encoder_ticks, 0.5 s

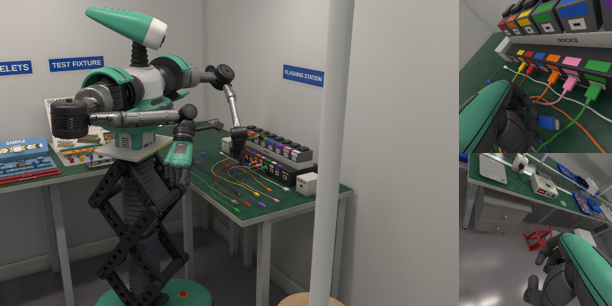R joints 97 78 -99 130 -123 108 -57, 377 -359 251, 0 0 -100, 26 -97 0, 8, tips 18 30 107, 18 64 108, 6 44 74, -10 40 66, -21 39 60. L joints 85 71 -125 119 -124 95 -6, 276 394 50, 1 6 -100, 39 -92 -6, 0, tips 11 -41 107, 19 -51 108, 7 -45 63, -10 -43 56, -22 -41 51. Torso joints 343. Base. Camera 935 -1410 763, -35 88 -32, 93 37 0
3147,2937,927,3528,654,3276,1398,8,18,30,107,18,64,108,6,44,74,-10,40,66,-21,39,60,3010,2851,628,3406,640,3134,1974,0,11,-41,107,19,-51,108,7,-45,63,-10,-43,56,-22,-41,51,343,0,0,2048

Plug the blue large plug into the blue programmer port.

3147,2937,928,3529,654,3277,1397,8,18,30,107,17,63,108,6,44,74,-10,40,66,-21,39,60,3020,2726,624,3387,580,3104,1848,0,20,-55,99,22,-40,100,7,-45,63,-10,-43,56,-22,-41,52,343,0,0,2048
